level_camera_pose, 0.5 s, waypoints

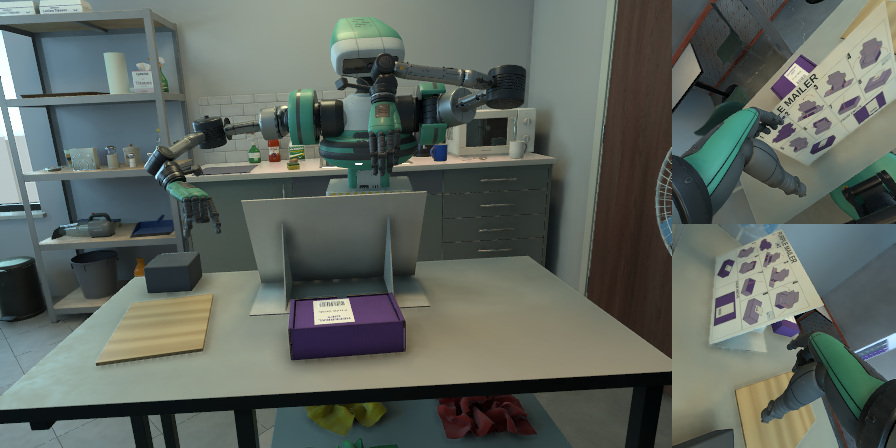R -349 282 1061, 10 97 -22, 84 -20 -51, 72, tips 15 -12 123, 15 105 123, 7 44 74, -10 41 66, -22 39 59. L 98 129 1090, 3 96 29, 11 -29 95, 96, tips 15 11 123, 21 -104 125, 4 -105 125, -13 -102 122, -27 -99 105. Base. Camera 456, -1 25 97, 100 5 0
R413571515510597478584480449072t500500500i500500500m500500500r500500500l500500500 L524532522503596529511471595096t500500500i500500500m500500500r500500500l500500500 B500500500

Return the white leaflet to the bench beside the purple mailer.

R413571515509597478584480449072l500500499 L529533526503597526512474596096t500501500i500498500m500498500r500495500l499495497
